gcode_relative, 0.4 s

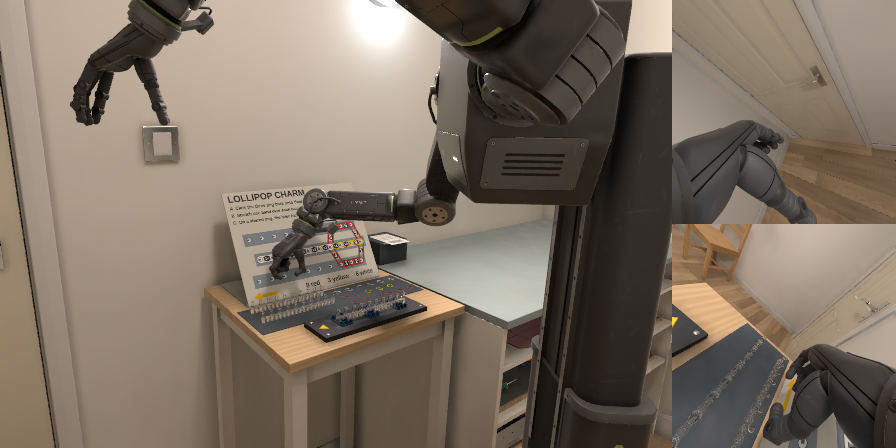R 437 -387 70, 0 0 -100, 77 63 0, 21, tips 14 16 90, 14 63 91, 5 37 62, -8 34 55, -18 33 50. L 568 70 461, 0 0 -100, -100 0 0, 81, tips 13 10 103, 18 -89 104, 3 -89 105, -11 -90 102, -24 -88 86. Base. Camera 238 682 466, 7 -97 -23, -100 -8 1

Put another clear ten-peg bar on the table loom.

T1 G91 G1 X-0.1 Y-1.0 Z-16.6 A0.0 B0.0 C0.0 S21.4
